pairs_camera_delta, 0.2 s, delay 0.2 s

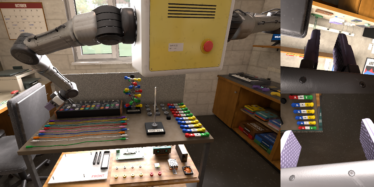R 446 -318 975, 1 93 36, 97 -10 23, 94. L -564 78 897, -81 58 7, 22 40 -89, 24. Camera 528, -1 -93 -36

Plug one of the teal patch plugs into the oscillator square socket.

R: position x=+0 y=-1 z=+0 rotation rx=+0.0 ry=+0.0 rz=+0.0 | L: position x=-28 y=+73 z=+17 rotation rx=-3.9 ry=+5.9 rz=+5.5
